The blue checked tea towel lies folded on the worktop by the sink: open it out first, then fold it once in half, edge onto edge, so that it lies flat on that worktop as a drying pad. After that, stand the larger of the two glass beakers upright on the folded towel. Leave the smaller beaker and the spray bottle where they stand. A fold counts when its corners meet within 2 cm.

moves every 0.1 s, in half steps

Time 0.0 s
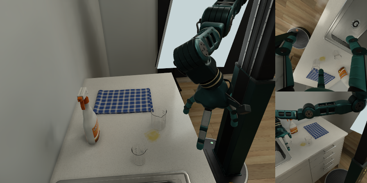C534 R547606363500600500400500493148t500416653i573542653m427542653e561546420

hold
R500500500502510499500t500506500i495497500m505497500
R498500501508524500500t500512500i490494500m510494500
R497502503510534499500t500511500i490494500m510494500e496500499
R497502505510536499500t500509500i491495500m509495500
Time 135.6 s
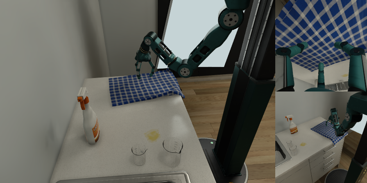C534 R495653526495598483557489419085t500449652i544525652m456525652e560634508

R427502441527502492500
R433514445524502495500
R443536451518502497500
R458548465510500497500
R478546484
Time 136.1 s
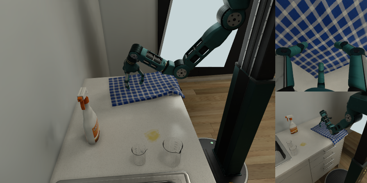C534 R480660514501600500556499417085t500449652i544525652m456525652e550629497

R492538496501500502500
R500528500
R500522500
R500522500
R500516500
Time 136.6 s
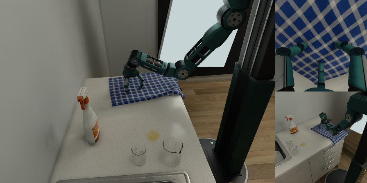C534 R480667514500600500556500417085t500449652i544525652m456525652e552630496

R500508500
hold
hold
R490506488i500500501
R479506479500502500500
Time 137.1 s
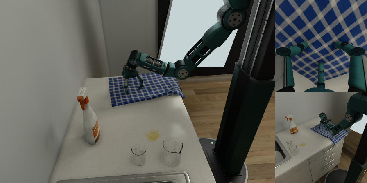C534 R479667513500600500556500417085t500449652i544526652m457525652e552630496

R473506475m499501501
R473506473500502500500
R473506473
R473506473i498499500
R473506473500502500500m497502501
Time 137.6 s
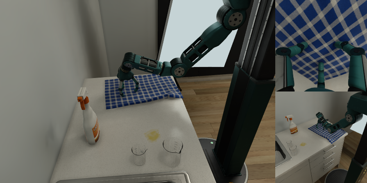C534 R472667506500600500555500416084t500449652i545526653m458524652e546625493

R473506475
R473506475501502502500i498499500
R473506473m496502500
R473506475500502500500
R476506478
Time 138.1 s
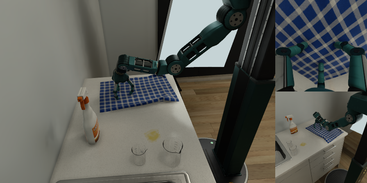C534 R464667500500600499553500415085t500449652i544525652m456526652e540619490

R485506484
Ri498499501
hold
hold
hold
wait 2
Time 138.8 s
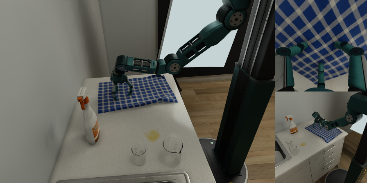C534 R463667498500600500553500415085t500449652i544525653m455526652e538617489

R500490500t500495500i505503500m494504500
R503474503i506503500m493504500
R512458511502502499500t500495500m496502500
R527450521t500498500m501500500
R555464542502504499500
